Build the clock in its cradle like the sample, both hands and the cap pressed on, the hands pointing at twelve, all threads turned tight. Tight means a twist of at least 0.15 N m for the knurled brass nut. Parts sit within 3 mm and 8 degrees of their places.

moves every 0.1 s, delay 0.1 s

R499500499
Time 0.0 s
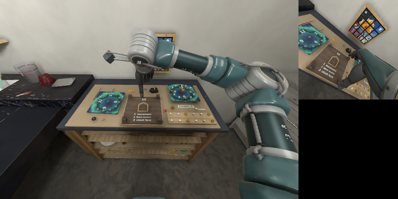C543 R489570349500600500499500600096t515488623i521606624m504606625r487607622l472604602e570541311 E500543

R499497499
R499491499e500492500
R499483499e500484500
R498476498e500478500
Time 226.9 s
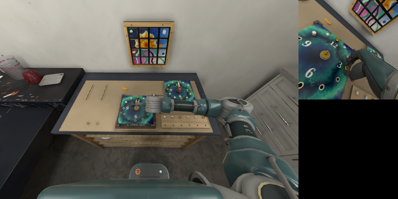C554 R498644339500600500500500600015t515531625i524560625m506562626r490542556l478542551e581590301 E500554

R499500499t500489499i500509500m500511499r500499504
R499497499t500490499m500510499r500498507l501498506
R499493499m500504499
R499488499t500501500m500499500r500500504l500500503
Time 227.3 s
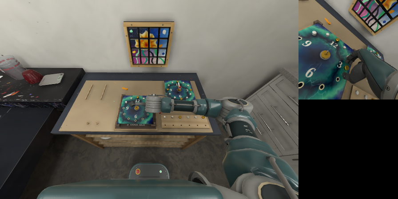C554 R498644339500600500500500600035t515521624i524569625m506573625r490540562l478539556e581590301 E500554

R501487499m500497501r500500502l500500502
R508491498t500503501r500500502
R518497497r500500502l501500501e518492491
R530501495l501500501e528490483
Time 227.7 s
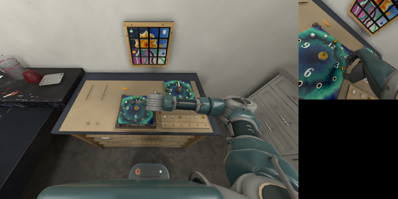C554 R500640339500600500500500600032t515523624i524569625m506571625r490540565l478539559e582588301 E500554

R541502493e536489475
R550504491e544486466
R557505490e547483458
R562506490e546480451
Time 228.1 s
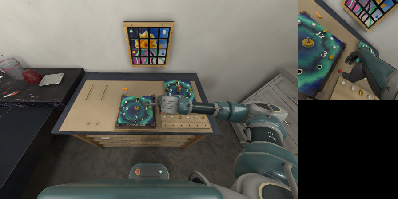C554 R521642336500600500500500600031t515524625i524569625m506570625r490540566l479539559e601582287 E500554

R564506490e543476447
R565506490e537474445
R565506490e531473445
R565506490e525472447
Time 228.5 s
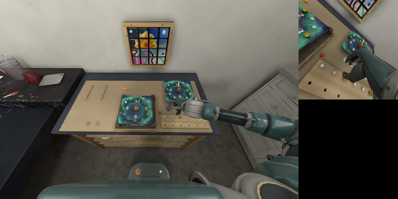C554 R548645333500600500500500600031t515524625i524569625m506570625r490540566l479539559e616572265 E500554

R564506490
R561505491501501500500
R557504492
R548504493
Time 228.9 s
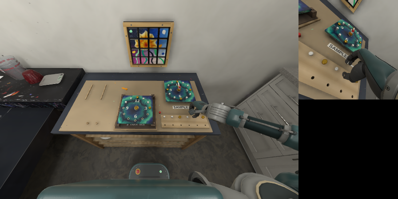C554 R571647330500600500500500600031t515524625i524569625m506570625r490540566l479539559e621564251 E500554

R538503494
R527503495
R518502497
R509501498
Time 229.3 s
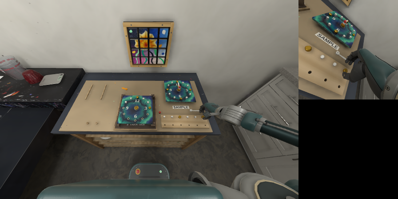C554 R586648328500600500500500600031t515524625i524569625m506570625r490540566l479539559e623558241 E500554

hold
hold
R498499499
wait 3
R498505498t500502499m500499499
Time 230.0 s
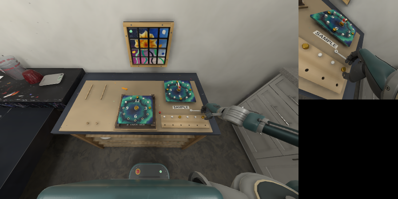C554 R587649327500600500500500600031t515524625i524569625m506570625r490540566l479539559e623558240 E500554

R498510496t500507499i499498500m500497499r500500499l500500499
R498512497t500503500i500498500m500498500r500499500l500499500
R499510498t500503500m500499500l501500500
R499506499t501508498i500495499m500496499r500500498l500500498
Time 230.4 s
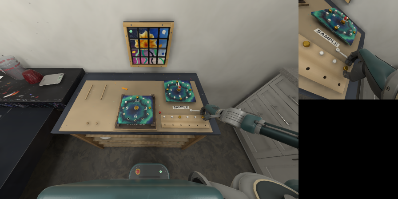C554 R587652327500600500500500600025t515528624i524568625m506568625r490540566l479539559e623559241 E500554

Rt500501500i500499500m500499500r500501500l500501500
Rt500497501l500500501
R499499499r500500501
Rt500496501
Rt500496500
hold
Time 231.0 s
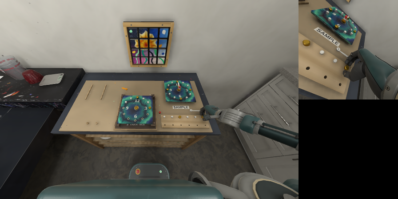C554 R587653327500600500500500600023t515529624i524566625m506567625r490540566l479539560e623559242 E500554

hold
R499500499
R499501499t499499500
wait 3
Rt500504500i500496500m500496500
R500500499
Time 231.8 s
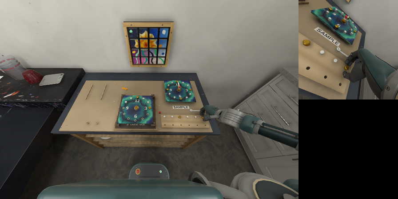C554 R587653327500600500500500600025t515526624i524566625m506567625r490540566l479539560e623559242 E500554

Ri500496500m500496500
Rt500505500i500496500m500496500
R499500500i500496500m500496500
Rt500505500i500495500m500496500
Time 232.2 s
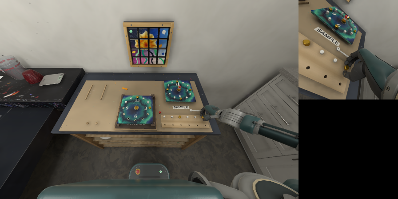C554 R587653327500600500500500600019t515528624i524561625m506562625r490540566l479539560e623559242 E500554

Rt500506500i500495500m500501500
Rt500507500i500495500
Rt500508499i500501500
Rt500509499
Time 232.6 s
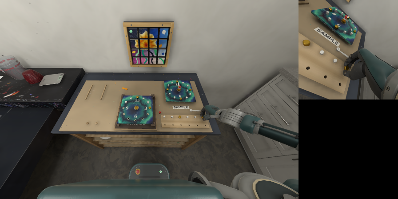C554 R587653327500600500500500600013t515531625i524557626m506562625r490540566l479539560e623559242 E500554

Rt500507498i499496499m500498499
Rt501512496i499492498m500494498r500500498l500500498
Rt502518494i498489497m500491497r500500497l501500497
Rt502519493m500491496r500500497
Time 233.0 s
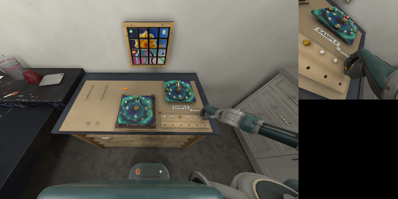C554 R587653327500600500500500600009t515534625i524555625m506561625r490540565l478539558e623559242 E500554

Rt502519493r500500497l501501497
Rr500500497
Rm499491496r500500497l500500498
Rr500500497l500500498
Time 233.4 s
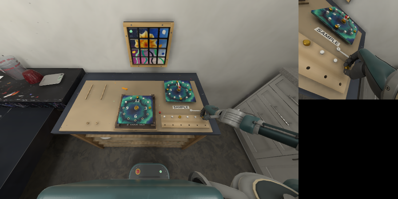C554 R587653327500600500500500600008t515535624i524554626m506561625r490540561l479540555e623559242 E500554

hold
Rt502518494r500501497l500501498
hold
hold
